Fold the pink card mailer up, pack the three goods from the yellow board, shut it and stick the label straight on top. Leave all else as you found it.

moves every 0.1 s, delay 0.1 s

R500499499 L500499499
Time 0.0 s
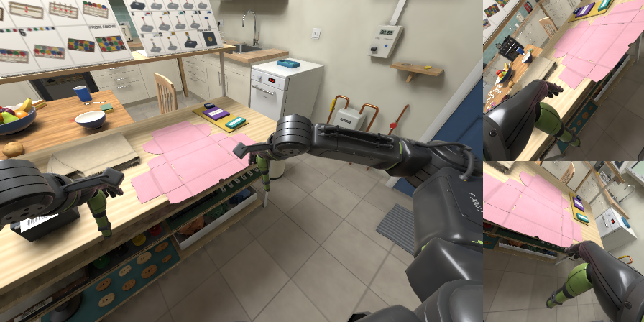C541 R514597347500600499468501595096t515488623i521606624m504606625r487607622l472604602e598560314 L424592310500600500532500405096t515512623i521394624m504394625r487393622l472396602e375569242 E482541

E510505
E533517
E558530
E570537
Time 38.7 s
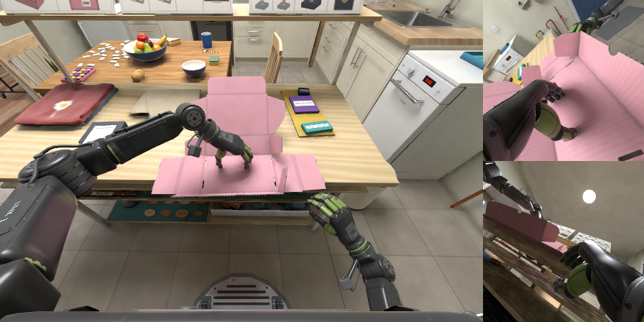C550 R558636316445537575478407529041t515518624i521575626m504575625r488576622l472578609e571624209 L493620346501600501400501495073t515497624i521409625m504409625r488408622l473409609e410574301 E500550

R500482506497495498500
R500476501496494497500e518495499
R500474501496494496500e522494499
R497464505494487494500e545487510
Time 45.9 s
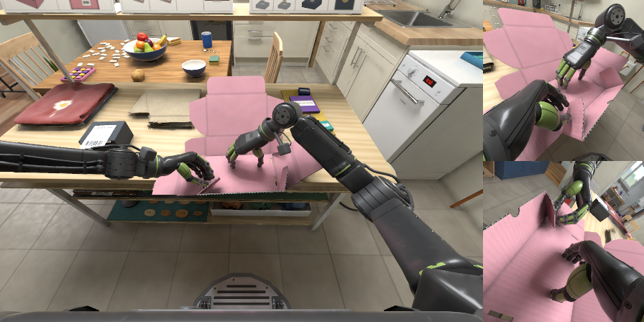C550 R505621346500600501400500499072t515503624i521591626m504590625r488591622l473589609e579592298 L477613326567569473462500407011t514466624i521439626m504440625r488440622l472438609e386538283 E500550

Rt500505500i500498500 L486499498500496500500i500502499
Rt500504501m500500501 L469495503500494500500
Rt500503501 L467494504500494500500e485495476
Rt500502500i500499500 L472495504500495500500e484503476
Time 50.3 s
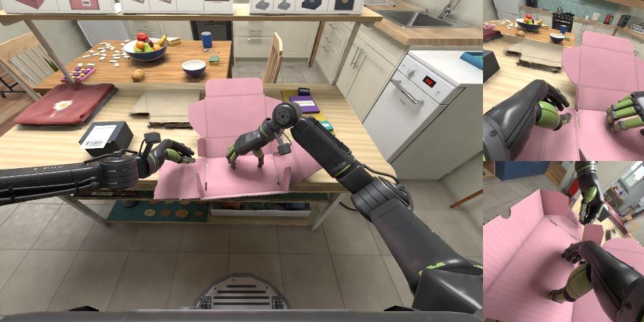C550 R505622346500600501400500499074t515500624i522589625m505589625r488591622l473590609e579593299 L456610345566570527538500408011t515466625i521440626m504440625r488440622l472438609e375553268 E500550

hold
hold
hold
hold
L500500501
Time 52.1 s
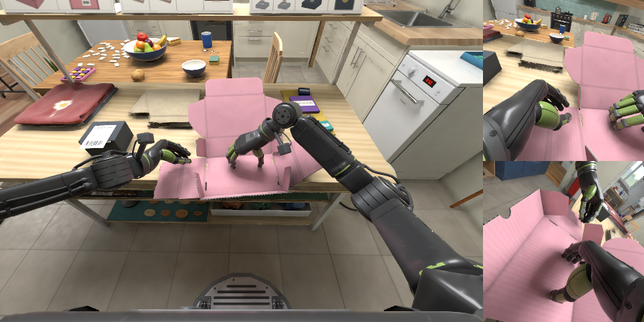C550 R505621346500600501400500499074t515500624i522589625m505589625r488591622l473590609e579592298 L456610345566570527538500407011t515466625i521440626m504440625r488440622l472438609e374567262 E500550

Le502517494
Le503518494
Le504520493
L500499500e505521493
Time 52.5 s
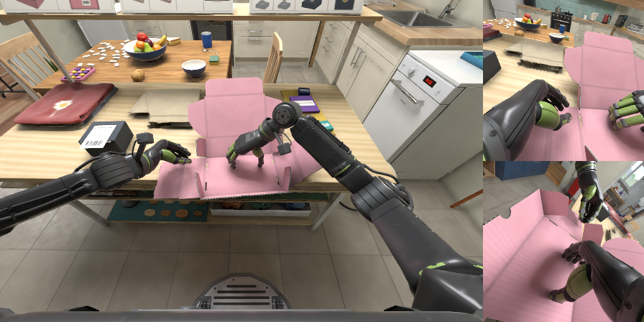C550 R505621346499600501400499499074t515500624i522589625m505589625r488591622l473590609e579593298 L456610345567569527538499407011t515466625i521440626m504440625r488440622l472438609e376575259 E500550

Le506521493
Le507523492
Le509524493
Le511527492
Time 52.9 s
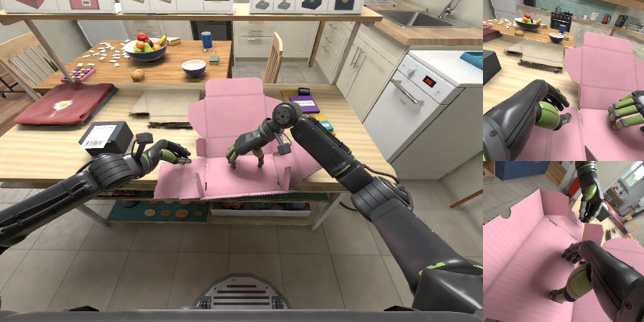C550 R505621346499600501400499499074t515500624i522589625m505589625r488591622l473590609e579593299 L456610345567569527537499407011t515466625i521440626m504440625r488440622l472438609e379585256 E500550

Le514528493
L500500501e517530493
Le519531493
L501500501500499500500e523532493
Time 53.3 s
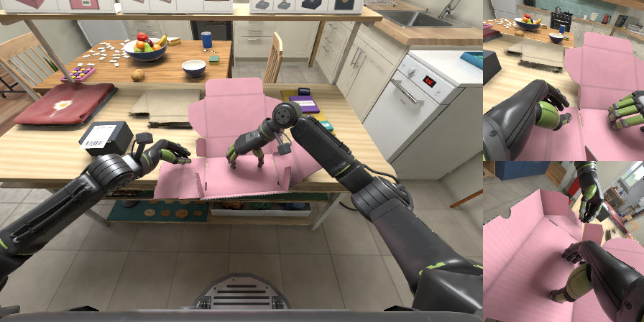C550 R505621346500600501400500499074t515500624i522589625m505589625r488591622l473590609e579593299 L456610345567569526537499407011t515466625i521440626m504440625r488440622l472438609e385597253 E500550

L501499500e527532493
L499499496501502502500t500506500i500494500m500494500r500493500l500494500e522526490
L495497479507510507500t500515500i500485500m500485500r500484500l501488500e497503475
L491495462512517511500m500486500l500489500e470477460
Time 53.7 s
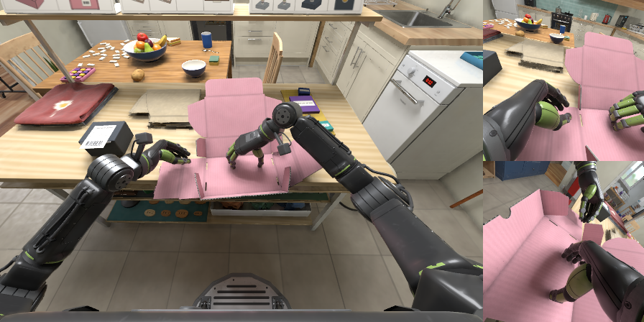C550 R505621346499600501400499499074t515500624i522589625m505589625r488591622l473590609e579593298 L455610344566570526535502406017t515469625i521437626m504437625r488436622l472434609e391606247 E500550

L488493454515521513500l500491500
L489493455514521512500l500495500
L492494460512520511500e469446463
L494495464511518510500e482457467
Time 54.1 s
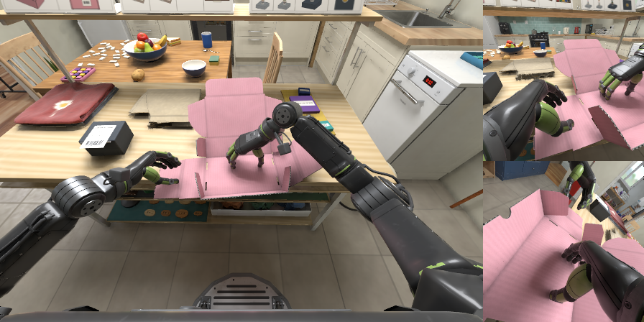C550 R505621346499600501400500499074t515500624i522589625m504589625r488591622l473590609e579593299 L450607325559577522503525403040t515481625i521425626m504425625r488424622l472423610e376586228 E500550

L495499467512515509500e493472464
L496508470517511509500
L496516471522509509500
L496515476519506507500
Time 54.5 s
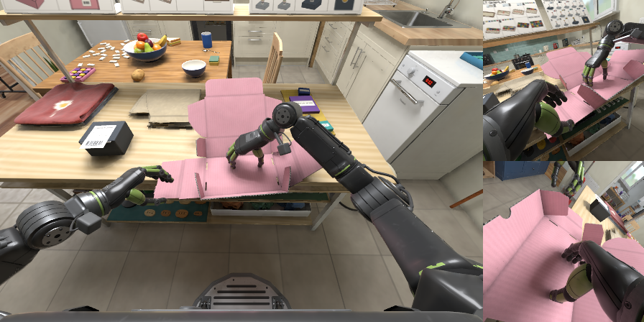C550 R505621346500600501400500499074t515500624i522589625m504589625r488591622l473590609e579593299 L448609311553579529480546413041t515481625i521425626m504425625r488424622l473423609e375576211 E500550

L497511484513504505500
L498509489510504504500
L499509490510503503500e497487498
L499508489510503503500e504500489
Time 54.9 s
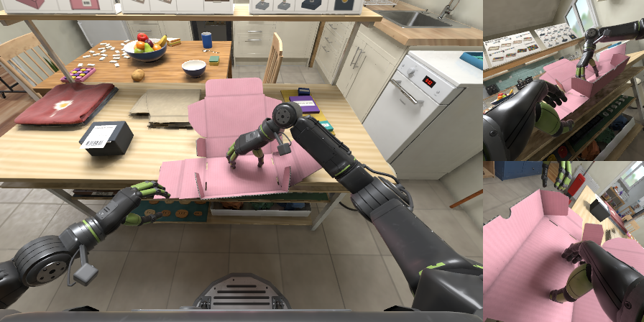C550 R505621346500600501400500499074t514500624i521589625m504589625r488591622l473590609e579593299 L446613304550576542470561426041t515481625i521425626m504425625r488424622l473423609e374567208 E500550

L499508488510503503500e508507483
L500517490513500501500e517525478
L501529495519495498500e529547474
L503536498522492496500e539558476
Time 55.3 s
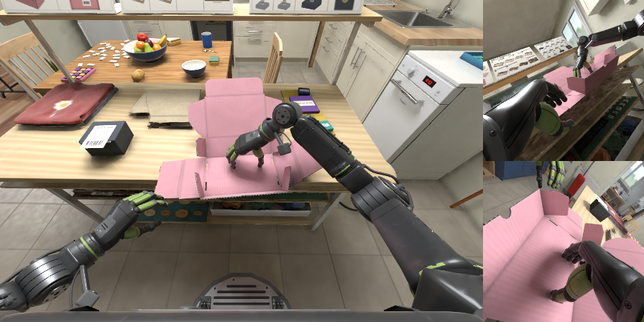C550 R505621346500600501400500499074t514500624i521589625m504589625r488591622l473590609e579593299 L446619300548567556468573440041t515481625i521425626m504425625r488424622l473423609e382578199 E500550

L504537499523491495500e542557484
L504534505520493494500
L503531512514497493500
L501520521508500495500
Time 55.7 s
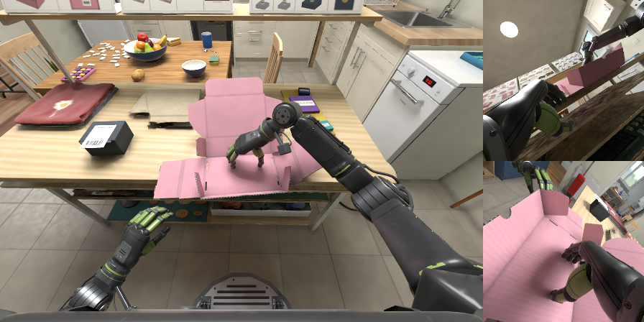C550 R505621347500600501400500499074t514500624i521589625m504589625r488591622l473590609e579593299 L446633301545542579481591463041t515481625i521425626m504425625r488424622l473423609e397600198 E500550

L499507527
L498500530
L498498530
L498491518499502501500
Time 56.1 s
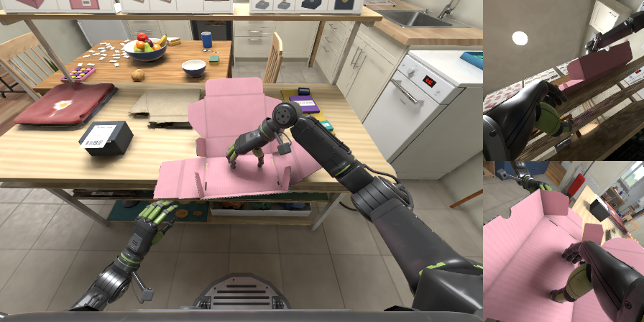C550 R505621346500600501400500499074t514500624i521589625m504589625r488591622l473590609e579593299 L446637313546536581483593468041t515481625i521425626m504425625r488424622l473423609e397607207 E500550

L498482501497504502500
L499477492496505502500
L500474490496506503500m500499500
L502466496494512505500
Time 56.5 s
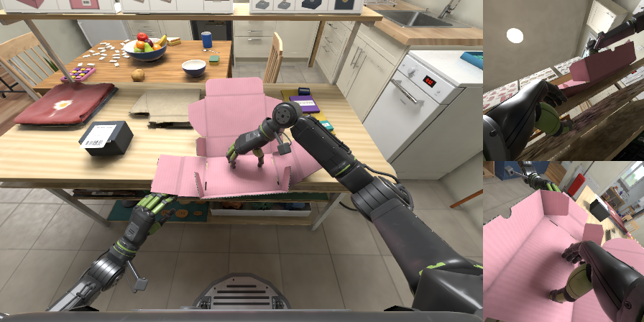C550 R505621346500600501400500499074t515500624i521589625m504589625r488591622l473590609e579593299 L445629313550541576479591465040t515481625i521425626m504426625r488424622l473423609e390598207 E500550

L504455505491521508500e452443534
L510457512491523508500m500497501e457444548
L517471515494519507500e474463547
L519482514496516505500e487481541
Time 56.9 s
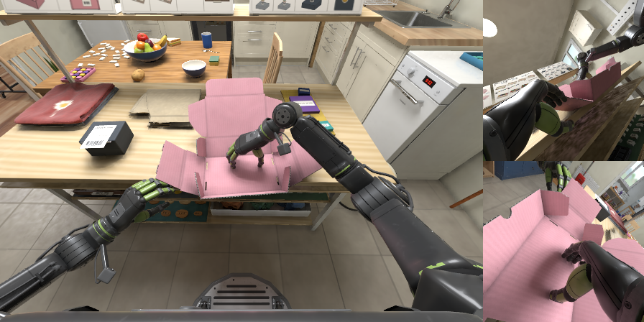C550 R505621346499600501400499499074t514500624i521589625m504589625r488591622l473590609e579593299 L449614314563554555460584464041t515481625i521425626m504425625r488424622l473423609e373578224 E500550

L519486514496516505500e494491537
L519493515497515505500i500498500e499500534
L519498515498514505500m500501500e504509532
L519501514498513505500i500497500e507513530
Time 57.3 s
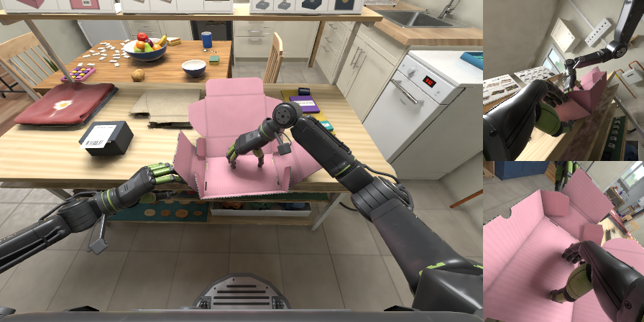C550 R505621346500600501400500499074t515500624i521589625m504589625r488591622l473590609e579593299 L457610319570562537446579471041t515481625i521427625m504424626r488424622l473423609e372578239 E500550

L520502513498511505500e509514529
L519503510498509504500
L519504507498508504500i500497500
L518505506499507504500
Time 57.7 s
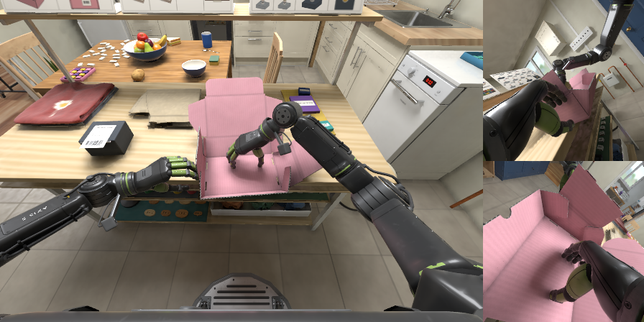C550 R505621346500600501400500499074t515500624i521589625m504589625r488591622l473590609e579593299 L465611323570567524437574478041t515481625i521426625m504425626r488424622l473423609e376582250 E500550

L503505501500501501500i500497500
L476505493501490496500e490488475
L461505485503483493500e483476460
L465504482504481493500e485472462
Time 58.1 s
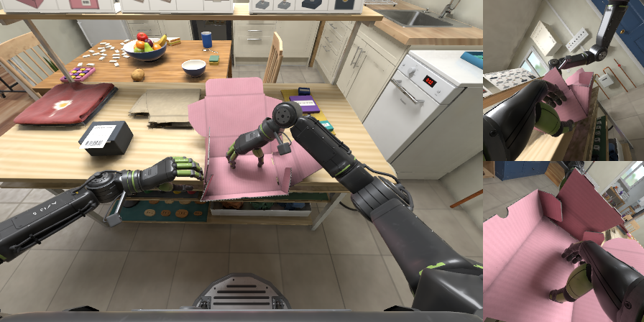C550 R505621346500600501400500499074t515500624i522589625m505589625r488591622l473590609e579593298 L460613322570566528439576475042t515481625i521423625m504425626r488424622l473423609e373578243 E500550

L472504482503481493500e489473470
L474504483503481494500i500501501e492473478
R502498498499501499500 L472504487499485496500e492467490
R502478495499504500500 L468501494490493497500i500502500e492457504
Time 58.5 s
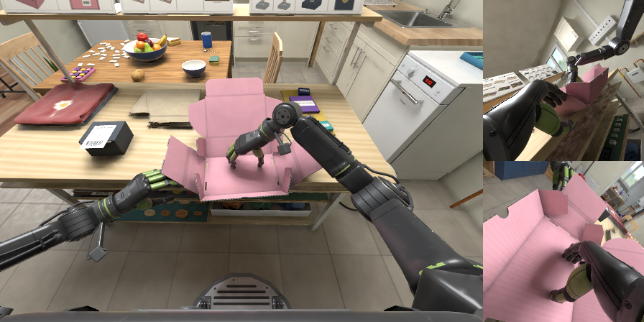C550 R505621346500600501400500499074t514501624i521590625m504590625r488591622l473590609e579592299 L448615315566557548455582464042t515481625i521423626m504425626r488424622l473423609e369566234 E500550

R502459493500506500500t500501500m500501500 L466497499484499498500
R503450491500506500500 L465496498482502498500
R503461493500504500500 L473498497485502498500
R501481496500502500500 L488498498
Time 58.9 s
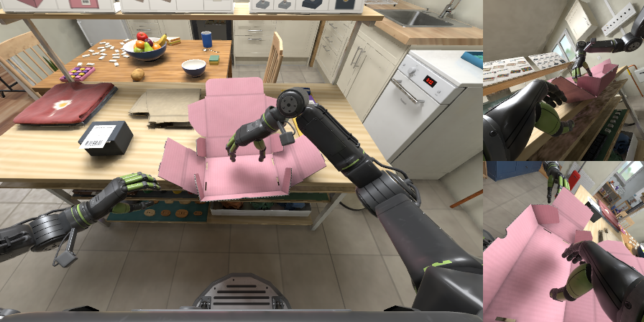C550 R506605343500600500400500507072t515503624i521591625m504591625r488591622l473590609e582587301 L433615313568564536459573446041t515481625i521425625m504425626r488424622l473423609e368549238 E500550

L498499499498500500500
R501499499 L501499500
hold
hold
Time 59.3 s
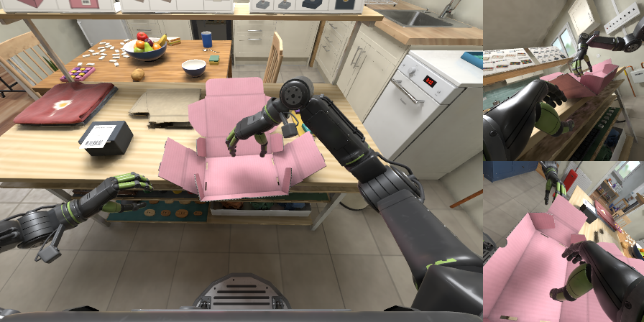C550 R506603343500600500400500508072t515503624i521591625m504591625r488591622l473590609e582586301 L432615313568565533459571443041t515481625i521425625m504425626r488424622l473423609e368548239 E500550

hold
hold
R502498499 L501499498
hold
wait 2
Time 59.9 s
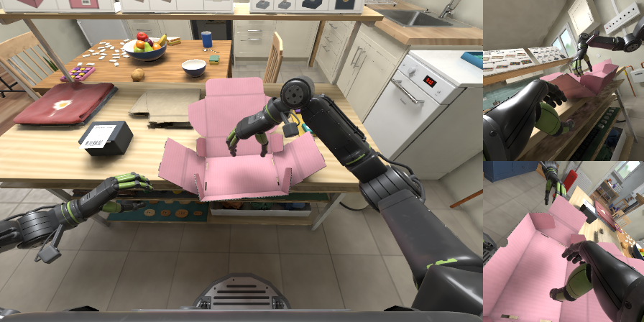C550 R506602343500600500400500508072t515503624i521591625m504591625r488591622l473590609e582586301 L432615313568565533459571443041t515481625i521425625m504425626r488424622l473423609e368548239 E500550

hold
Re499500500 Le500503496
L502499499
Re500500500 L502498499e500505495
Le500504496
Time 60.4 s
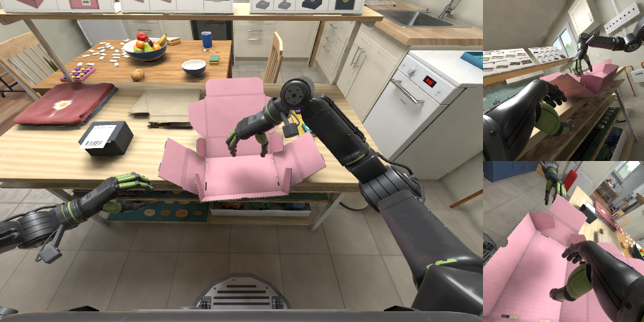C550 R506603343500600500400500508072t515503624i521591625m504591625r488591622l473590609e582586301 L432615312568566533459571443041t515481625i521425625m504425626r488424622l473423609e368549237 E500550

hold
R501499499
Le499504497
hold
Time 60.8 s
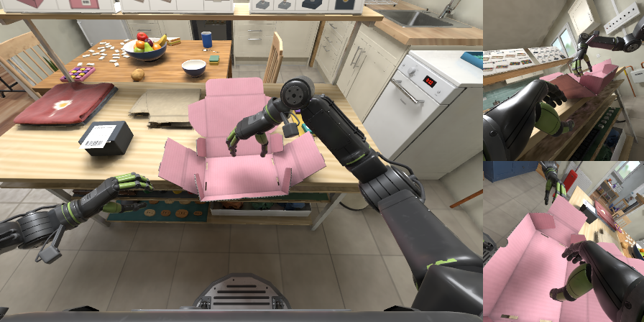C550 R506602342500600500400500508072t515503624i521591625m504591625r488591622l473590609e582586301 L432615312568566533459571443041t515481625i521425625m504425626r488424622l473423609e368550236 E500550

L502498500
hold
Re498500500 Le500504497
hold
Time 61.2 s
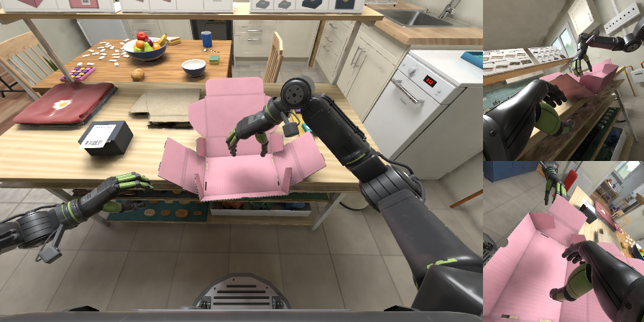C550 R506602343500600500400500508072t515503624i521591625m504591625r488591622l473590609e582586301 L432615312568565533459571443041t515481625i521425625m504425626r488424622l473423609e368550235 E500550

hold
hold
hold
Re499500500 Le500503497
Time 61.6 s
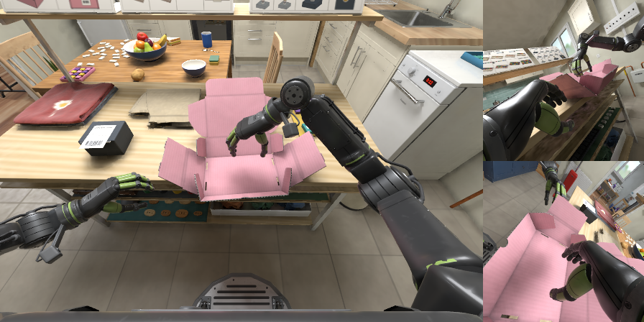C550 R506603343500600500400500508072t515503624i521591625m504591625r488591622l473590609e582586301 L432615312568565533459571443041t515481625i521425625m504425626r488424622l473423609e368551235 E500550

Re503498500
hold
L501499499500501500500
hold
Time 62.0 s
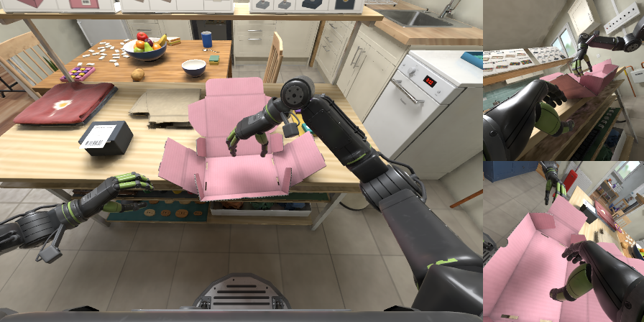C550 R506602342500600500400500508072t515503624i521591625m504591625r488591622l473590609e582586301 L432615312568565533459571443041t515481625i521425625m504425626r488424622l473423609e368552234 E500550

Le501501499
hold
Le501500499
Le501499499
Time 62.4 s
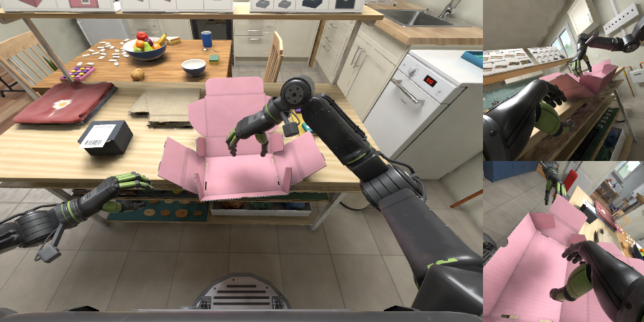C550 R506602343500600500400500508072t515503624i521591625m504591625r488591622l473590609e582585301 L432614312568565533459571443041t515481625i521425625m504425626r488424622l473423609e368552234 E500550

Le501500499
L501499499500500501500e501500499
Le501500499
L500499499e501500500
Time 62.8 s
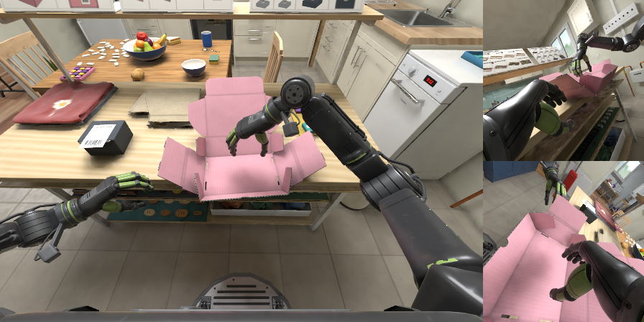C550 R506602343500600500400500508072t515503624i521591625m504591625r488591622l473590609e582585301 L432614312568566533459571443041t515481625i521425625m504425626r488424622l473423609e368552234 E500550

Le501500500
Le501500500
Le501501500
Le501500500
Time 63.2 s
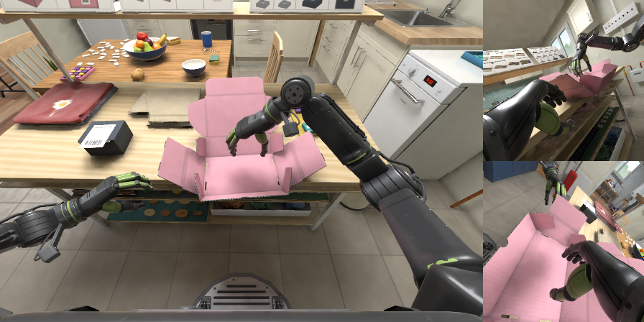C550 R506602343500600500400500508072t515503624i521591625m504591625r488591622l473590609e582585301 L431614312568566533459571443041t515481625i521425625m504425626r488424622l473423609e368552234 E500550

Le501500500
Le501500500
Re500500499 Le501512489
hold
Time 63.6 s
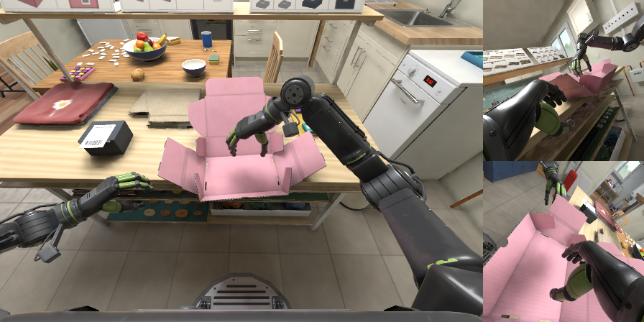C550 R506602342500600500400500508072t515503624i521591625m504591625r488591622l473590609e582586301 L431614312568566533459571443041t515481625i521425625m504425626r488424622l473423609e368552233 E500550

L502498500
R501499496501503501500t500508500i500491500m500491500r500492500l500493500 L503498503498499498500
R499497487502512502500t500512500i500487500m500488500r500488500l500489500 L501494513490498495500
R498496479502521504500t500512500i500488500m500488500r500488500 L498491522482496493500
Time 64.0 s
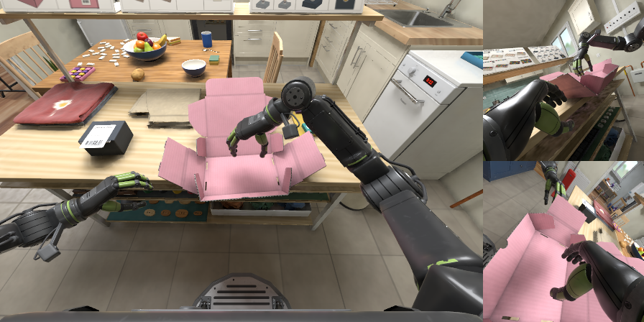C550 R506602340499600501401499516058t515510624i521583625m504583625r488584622l473582610e584587300 L431613315570565530462569438041t515481625i521425625m504425626r488424622l473423609e368555232 E500550

R497496475503524505500t501505500i500497500m500499500l500498500 L496490525479496492500
R496496475503524504500t500499500i500499500m500499500r500499500l500499500 L496490525479495492500
R496496475503525503500t500504500i500497500m500499500r500498500 L496490526479495492500
R496497475502525504500t501520496i500489498m500493499l500499500 L496490526479495492500
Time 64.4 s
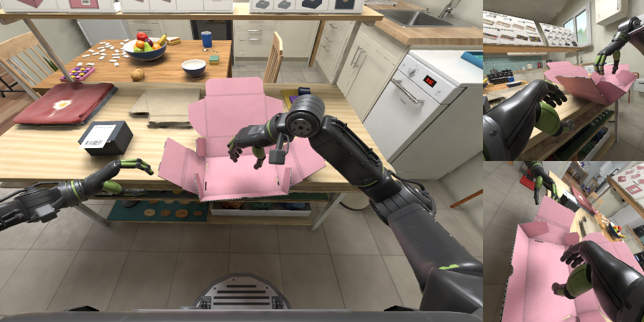C550 R504600330495600507414492550048t515515625i521577625m504579625r488578622l473578609e589593294 L429610325576563514474550417041t515481625i521425625m504425626r488424622l473423609e368553240 E500550

R496497475502524504500t500501500i500499500m500500501e498506496 L496490525479495492500e502499518
R496496475503524504500t500496501m500499501e486513496 L496490525479495492500
R496496475503524504500 L495492524479495492500
R495497475502525504500t500497500 L495490525479495492500
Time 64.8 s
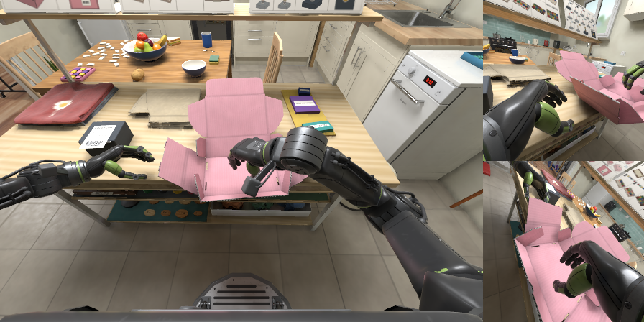C550 R502600320492599514438484576043t515518625i521576625m504577626r488577622l473579609e584599292 L427606336583555501485524404041t515481625i521425625m504425626r488424622l473423609e369552249 E500550

R495496475503525504500 L496491524479495493500e505496523
R496496478503521504500 L497491522482496494500e505496520
R498498487501512502500 L498494512489497496500
L500497503
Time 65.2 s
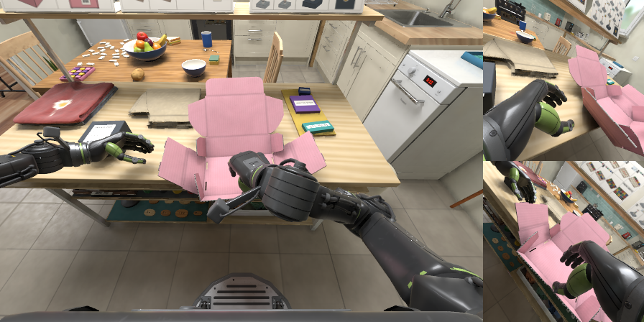C550 R500598312491598520463478590044t515517624i521576625m504576626r488577622l473579609e573602293 L426603344588546493492500400041t515481625i521425625m504425626r488424622l473423609e371550257 E500550

R501500499
hold
R501499499
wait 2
Re499499500 Le499508497
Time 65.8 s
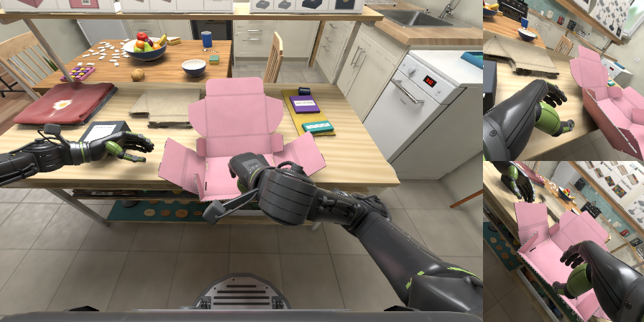C550 R500598312492598519463479591044t515517624i521576625m504576626r488577622l473579609e573602293 L426603345588546493492500400041t515481625i521425625m504425626r488424622l473423609e371550257 E500550

Le499512494
Re498501500 Le499512495
hold
Re499500499 Le500509497
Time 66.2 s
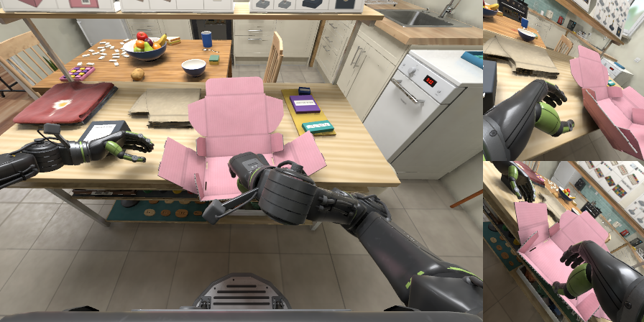C550 R500598312492598519463479591044t515517624i521576625m504576626r488577622l473579609e572602293 L426603344588546493492500400041t515481625i521425625m504425626r488424622l473423609e371554255 E500550

Le500512496
L501500499
Le500508496
Le500511495
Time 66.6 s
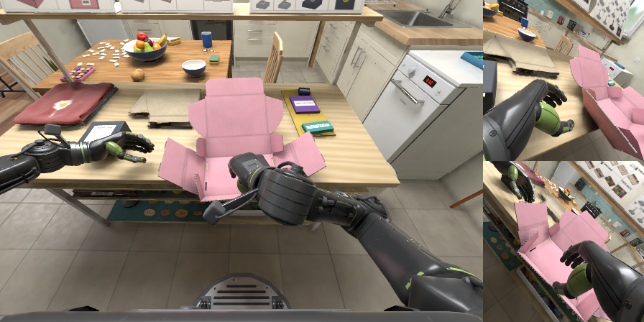C550 R500598312492598519463479591044t515517624i521576625m504576626r488577622l473579609e572603293 L425603345588546493492500400041t515481625i521425625m504425626r488424622l473423609e371558254 E500550

Le500510495
Le501511498
hold
Le501510497
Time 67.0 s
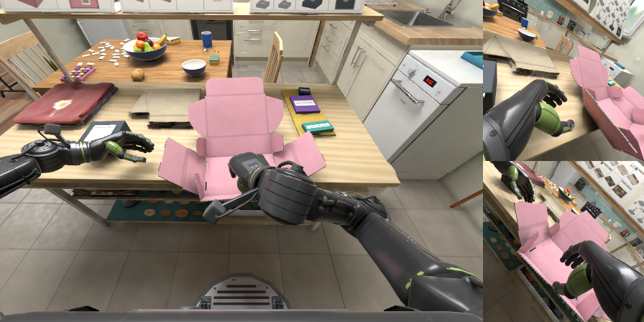C550 R500598312492598519463479591044t515517624i521576625m504576626r488577622l473579609e572602293 L426603345588547493492500400041t515481625i521425625m504425626r488424622l473423609e371562253 E500550

L501498499e501512495
Le502514497
Le502513497
Le502512497
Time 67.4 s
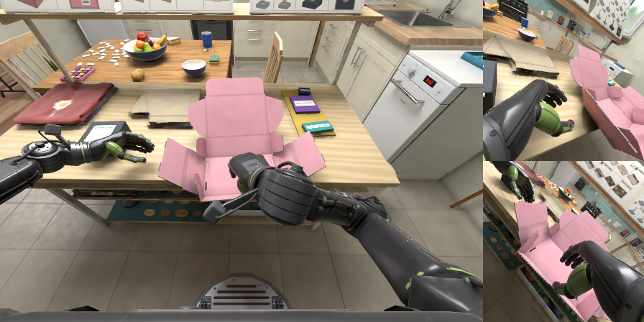C550 R500598312492598519463479591044t515517624i521576625m504576626r488577622l473579609e572603293 L426603345588547493492500400041t515481625i521425625m504425626r488424622l473423609e372568251 E500550

Le503514497
L499495498
L491481490
L483463482
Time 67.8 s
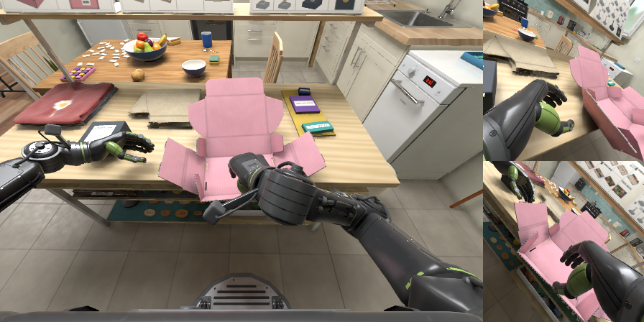C550 R500598312492598519463479591044t515517624i521576625m504576626r488577622l473579609e572602293 L425602344588546493492500400041t515481625i521425625m504425626r488424622l473423609e371569248 E500550

L479455478
L479454477500500499500
L479455477
L481458480
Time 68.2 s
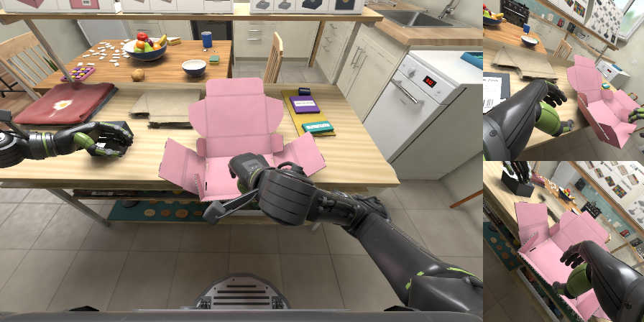C550 R500598312492598519463479591044t515517624i521576625m504576626r488577622l473579609e573603293 L416584335588546493492500400041t515481625i521425625m504425626r488424622l473423609e368552238 E500550

L489473487
L497490495
hold
hold
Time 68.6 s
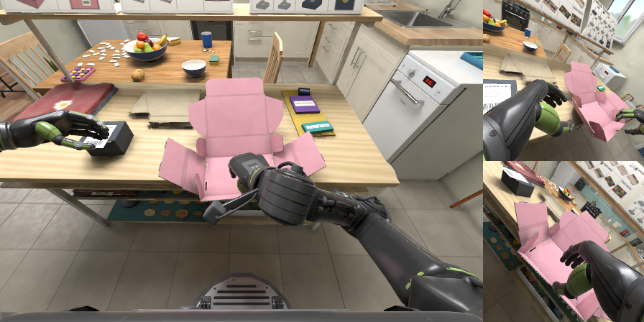C550 R500598312492598519463479591044t515517624i521576625m504576626r488577622l473579609e572603293 L412574330589546493492500400041t515481625i521425625m504425626r488424622l473423609e368546235 E500550

hold
hold
L502497500501500500500
L503495503503499499500
L504492506506499498500
